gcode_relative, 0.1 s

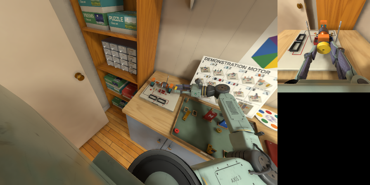R 804 51 77, 0 93 -38, 100 0 0, 40. Base. Camera 225 42 560, 59 36 -72, 52 -85 0

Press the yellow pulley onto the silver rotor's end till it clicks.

G91 G1 X0.0 Y0.2 Z-0.5 A0.1 B-0.2 C0.0 S55.9
